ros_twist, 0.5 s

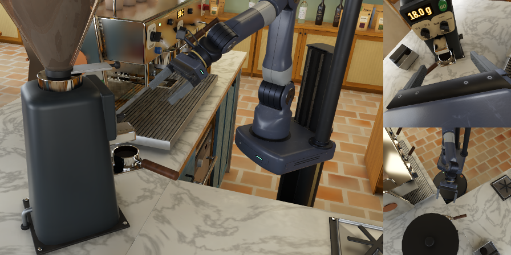R 597 129 305, 80 1 -59, 1 -100 0, 110. Camera 1016 1001 679, -46 -77 -44, -87 49 5

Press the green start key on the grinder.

finished: true
